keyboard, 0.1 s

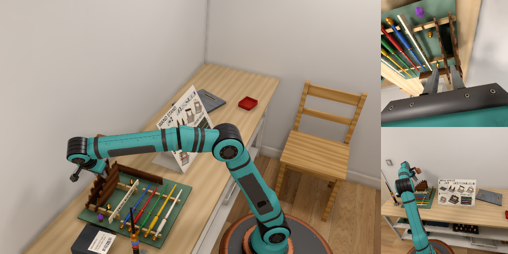R -360 1049 1052, 15 92 37, -93 0 37, 28. Camera 2004, 1 60 80, 100 -2 0

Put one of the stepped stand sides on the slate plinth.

> d1 f9 w4
